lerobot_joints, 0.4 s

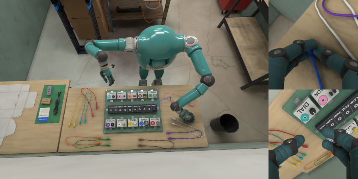R joints -10 86 63 130 99 -101 -15, 331 -422 1053, 33 0 -94, 61 77 22, 28, tips 0 -23 145, 12 22 146, -12 22 146. L joints 103 39 -103 81 -129 95 12, 619 258 837, 40 71 -58, 59 -68 -43, 0, tips 0 9 143, 12 -3 144, -12 -14 146. Torso joints 433. Base. Camera 766 -232 1951, -38 1 -93, 4 100 -1
{"right_j1.pos": -9.8, "right_j2.pos": 85.7, "right_j3.pos": 62.7, "right_j4.pos": 129.9, "right_j5.pos": 98.8, "right_j6.pos": -101.4, "right_j7.pos": -14.5, "right_grip.pos": 22, "right_thumb_x.pos": 0.0, "right_thumb_y.pos": -23.0, "right_thumb_z.pos": 145.4, "right_index_x.pos": 11.5, "right_index_y.pos": 21.9, "right_index_z.pos": 146.5, "right_middle_x.pos": -11.5, "right_middle_y.pos": 21.9, "right_middle_z.pos": 146.5, "left_j1.pos": 102.6, "left_j2.pos": 39.3, "left_j3.pos": -102.8, "left_j4.pos": 81.0, "left_j5.pos": -128.5, "left_j6.pos": 95.3, "left_j7.pos": 11.8, "left_grip.pos": 0, "left_thumb_x.pos": 0.0, "left_thumb_y.pos": 8.5, "left_thumb_z.pos": 143.3, "left_index_x.pos": 11.5, "left_index_y.pos": -2.6, "left_index_z.pos": 144.2, "left_middle_x.pos": -11.5, "left_middle_y.pos": -13.8, "left_middle_z.pos": 146.4, "t1.pos": 433.3, "forward.pos": 0.0, "left.pos": 0.0, "turn_left.pos": 0.0}

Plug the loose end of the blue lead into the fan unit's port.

{"right_j1.pos": -9.8, "right_j2.pos": 85.7, "right_j3.pos": 62.7, "right_j4.pos": 129.9, "right_j5.pos": 98.8, "right_j6.pos": -101.5, "right_j7.pos": -14.6, "right_grip.pos": 22, "right_thumb_x.pos": 0.0, "right_thumb_y.pos": -23.8, "right_thumb_z.pos": 145.7, "right_index_x.pos": 11.5, "right_index_y.pos": 22.3, "right_index_z.pos": 146.6, "right_middle_x.pos": -11.5, "right_middle_y.pos": 22.3, "right_middle_z.pos": 146.6, "left_j1.pos": 104.1, "left_j2.pos": 40.5, "left_j3.pos": -102.3, "left_j4.pos": 82.6, "left_j5.pos": -127.5, "left_j6.pos": 96.4, "left_j7.pos": 11.0, "left_grip.pos": 0, "left_thumb_x.pos": 0.0, "left_thumb_y.pos": -6.6, "left_thumb_z.pos": 136.5, "left_index_x.pos": 11.5, "left_index_y.pos": 6.3, "left_index_z.pos": 139.7, "left_middle_x.pos": -11.5, "left_middle_y.pos": 4.9, "left_middle_z.pos": 138.7, "t1.pos": 433.3, "forward.pos": 0.0, "left.pos": 0.0, "turn_left.pos": 0.0}
